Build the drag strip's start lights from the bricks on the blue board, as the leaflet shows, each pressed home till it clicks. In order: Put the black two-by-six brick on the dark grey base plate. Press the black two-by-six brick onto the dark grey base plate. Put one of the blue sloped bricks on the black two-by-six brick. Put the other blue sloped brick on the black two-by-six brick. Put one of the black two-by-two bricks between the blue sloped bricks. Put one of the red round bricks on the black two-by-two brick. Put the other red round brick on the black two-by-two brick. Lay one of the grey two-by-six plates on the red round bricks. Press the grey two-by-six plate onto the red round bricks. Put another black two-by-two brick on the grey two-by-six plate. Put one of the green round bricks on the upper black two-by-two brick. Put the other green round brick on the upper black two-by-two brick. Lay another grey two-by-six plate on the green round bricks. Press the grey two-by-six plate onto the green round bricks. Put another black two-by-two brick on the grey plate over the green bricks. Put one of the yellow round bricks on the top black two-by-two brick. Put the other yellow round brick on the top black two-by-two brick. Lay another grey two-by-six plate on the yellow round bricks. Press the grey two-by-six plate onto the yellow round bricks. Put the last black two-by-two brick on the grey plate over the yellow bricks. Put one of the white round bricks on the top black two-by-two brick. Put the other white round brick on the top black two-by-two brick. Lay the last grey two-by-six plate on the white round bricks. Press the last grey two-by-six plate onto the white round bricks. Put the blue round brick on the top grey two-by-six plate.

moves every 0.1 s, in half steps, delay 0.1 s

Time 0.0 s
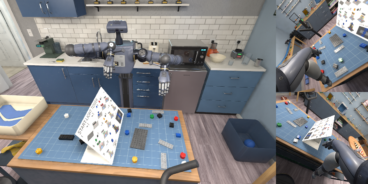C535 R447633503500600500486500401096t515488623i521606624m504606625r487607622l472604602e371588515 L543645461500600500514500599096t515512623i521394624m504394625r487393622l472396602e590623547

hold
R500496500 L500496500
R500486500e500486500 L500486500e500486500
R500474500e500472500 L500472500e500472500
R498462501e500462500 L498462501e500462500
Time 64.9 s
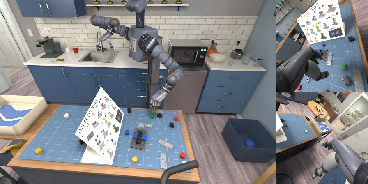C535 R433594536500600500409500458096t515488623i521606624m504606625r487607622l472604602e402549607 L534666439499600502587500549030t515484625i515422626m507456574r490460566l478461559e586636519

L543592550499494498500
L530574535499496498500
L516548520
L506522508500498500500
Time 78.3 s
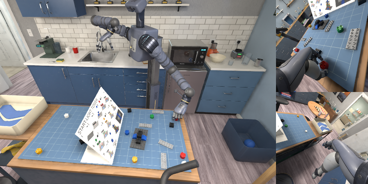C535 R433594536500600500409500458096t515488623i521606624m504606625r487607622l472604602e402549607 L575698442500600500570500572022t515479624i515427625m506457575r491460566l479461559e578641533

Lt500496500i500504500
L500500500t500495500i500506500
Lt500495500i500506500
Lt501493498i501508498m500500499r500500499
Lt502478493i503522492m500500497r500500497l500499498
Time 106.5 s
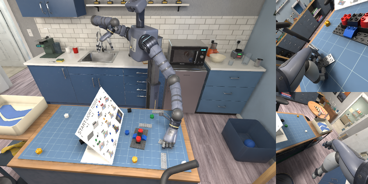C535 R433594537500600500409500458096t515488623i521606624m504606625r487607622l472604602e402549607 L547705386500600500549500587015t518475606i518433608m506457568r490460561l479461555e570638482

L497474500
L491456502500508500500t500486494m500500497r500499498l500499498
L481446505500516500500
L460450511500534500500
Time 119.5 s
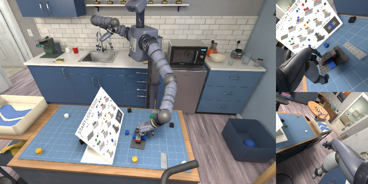C535 R433594536500600500409500458096t515488623i521606624m504606625r487607622l472604602e402549607 L512684392500600500598500479045t514494621i515412623m506457574r490459566l479460559e557623457

L506496523
L511494545
L515500557
L514504553
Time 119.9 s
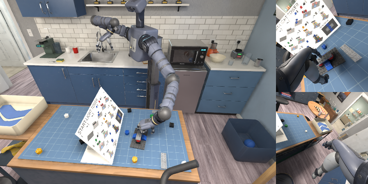C535 R433594536500600500409500458096t515488623i521606624m504606625r487607622l472604602e402549607 L513683398500600500598500479045t514494621i515412623m506457574r490459566l479460559e562624460

L508514532
L502524509
L502536499
L505546496
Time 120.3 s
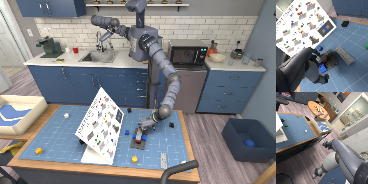C535 R433594537500600500409500458096t515488623i521606624m504606625r487607622l472604602e402549607 L515687404500600500598500479045t514494621i515412623m506457574r490459566l479460559e567627466

L506546495
L512558496
L509558495i498500501
L508554494
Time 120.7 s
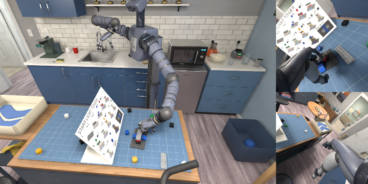C535 R434594539500600499409499458096t515488623i521606624m504606625r487607622l472604602e402549607 L515689404495600500597505478046t514494621i516411620m506457574r490459566l479460559e564629465

L505534496i499502503
L502514499t501500500
L497500500
L498490501498498488500i499501503
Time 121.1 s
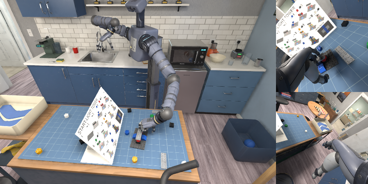C535 R433594537500600500409500458096t515488623i521606624m504606625r487607622l472604602e402549607 L515689404496600501597504478045t514494621i515412622m506457574r490459566l479460559e565629466

L498478501
L500472500i500501500
L500480500i501500499
Li501499498
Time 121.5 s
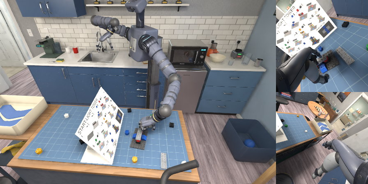C535 R433594536500600500409500458096t515488623i521606624m504606625r487607622l472604602e402549608 L515684404500600500598500479044t515494621i514413624m506457574r490459566l479460559e567627467

Lt499501500
hold
L500500500t499500500
hold
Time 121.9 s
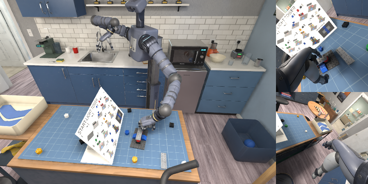C535 R433594536500600500409500458096t515488623i521606624m504606625r487607622l472604602e402549607 L515684404500600500598500479045t514495621i515412622m506457574r490459566l479460559e568627466

L499498498
L495498478
L490496456
L487500446
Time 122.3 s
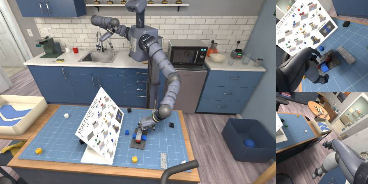C535 R433594537500600500409500458096t515488623i521606624m504606625r487607622l472604602e402549607 L514684401500600500598500479045t514494621i515412622m506457574r490459566l479460559e566626465

L487506449
L493514469
L498520491
L503534500
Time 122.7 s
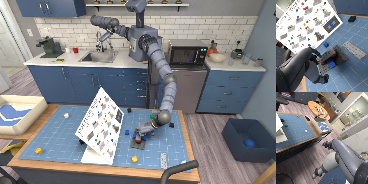C535 R433594536500600500409500458096t515488623i521606624m504606625r487607622l472604602e402549607 L512686392500600501598500479045t514494621i515412622m506457574r490459566l479460559e557623457

L506542498
L507546497
L507558497
L507558497i499501502
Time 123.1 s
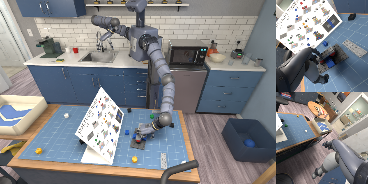C535 R434594538500600499409499458096t515488623i521606624m504606625r487607622l472604602e402549607 L512689392496600499598504479045t514494621i516411620m506457574r490459566l479460559e553625456

L507552497
L504534499t501500500i499502504
L501514502e526498510
L498500501
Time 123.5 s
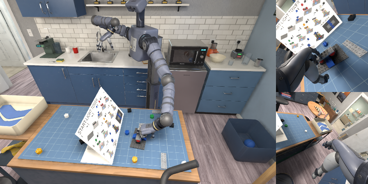C535 R434594538500600499409500458096t515488623i521606624m504606625r487607622l472604602e402549607 L512689392495600500597505478045t514494621i515411621m506457574r490459566l479460559e552625456

L497490503
L497480503i500501501
L498472501
L501480502i501500499
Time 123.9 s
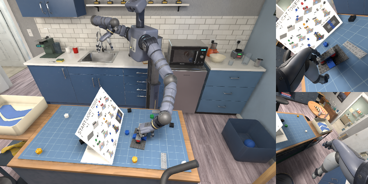C535 R433594536500600500409500458096t515488623i521606624m504606625r487607622l472604602e402549608 L512686392499600500598501479044t515494621i515413624m506457574r490459566l479460559e557624457

Lt499501500
L500500500i500499499
Li500499499
hold
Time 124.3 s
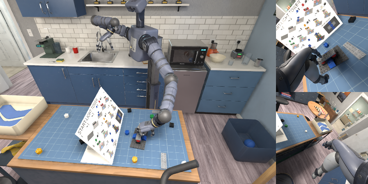C535 R433594536500600500409500458096t515488623i521606624m504606625r487607622l472604602e402549607 L512684392500600500598500479045t514495621i515412623m506457574r490459566l479460559e558623457

hold
L510500515
L520500525
L516506520
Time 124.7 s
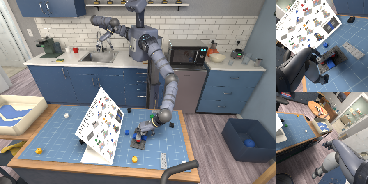C535 R433594536500600500409500458096t515488623i521606624m504606625r487607622l472604602e402549607 L513684394500600500598500479045t514495621i515412622m506457574r490459566l479460559e559623458

L505514506
L502530499
L502540496
L505540496
